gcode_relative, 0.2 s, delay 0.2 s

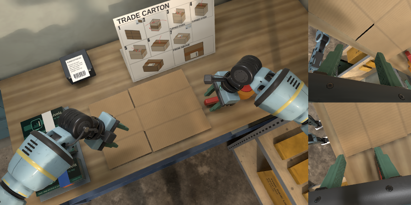R 527 -289 161, -2 33 -94, 99 -9 -5, 53. L 505 66 171, -12 -42 -90, 58 -76 28, 58. Base. Camera 308 -2 967, 33 -10 -94, -32 -95 -1

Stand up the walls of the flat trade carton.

T1 G91 G1 X4.2 Y-0.5 Z-3.3 A3.8 B0.6 C-2.6 S0.1
T2 G91 G1 X4.2 Y4.0 Z-1.2 A-6.8 B11.0 C13.6 S0.0
